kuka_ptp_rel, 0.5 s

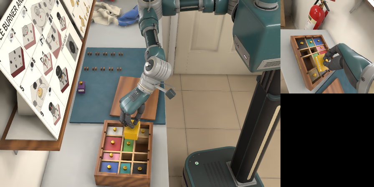R joints 85 16 -99 102 45 -66 75, 530 129 142, 3 2 -100, 92 39 4, 4, tips 15 39 124, 24 55 125, 6 60 125, -9 40 61, -20 38 57. Torso joints 742. Base. Camera 647 893 1043, -13 -70 -70, -98 19 0

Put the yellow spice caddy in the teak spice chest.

PTP_REL {A1 -2.13, A2 -4.34, A3 -0.35, A4 -0.27, A5 -2.77, A6 -2.20, A7 2.94}
GRIP(0.0)
SET_torso({t1 1.8})
